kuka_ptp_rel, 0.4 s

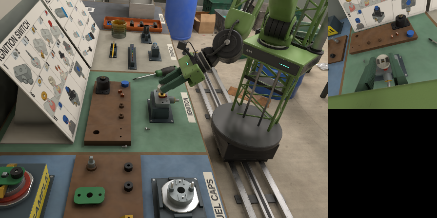R joints -11 43 102 -97 37 -46, 998 31 96, 62 -49 -61, -62 -78 0, 33. Torso joints 592. Base. Camera 1558 520 559, -62 -51 -59, -69 71 11

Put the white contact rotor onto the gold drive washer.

PTP_REL {A1 0.00, A2 0.57, A3 0.21, A4 -1.02, A5 0.10, A6 1.29}
GRIP(0.0)
